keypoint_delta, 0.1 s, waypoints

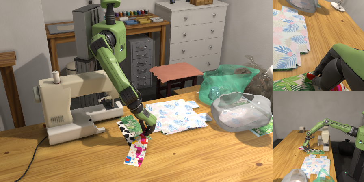R 41 818 1151, -11 98 18, 95 15 -27, 0, tips 15 33 124, 21 46 124, 2 46 125, -12 47 121. Camera 1649, -1 46 89, 100 1 0

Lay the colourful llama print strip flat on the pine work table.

R488502515493498502495498509t503530487i498483491m503492495r500501500
